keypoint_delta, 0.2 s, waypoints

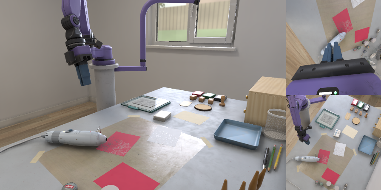R -211 156 692, 22 96 -18, 72 -28 -63, 9. Camera 365, 0 28 96, 100 0 0

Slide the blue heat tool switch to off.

R443557464511495481495498491
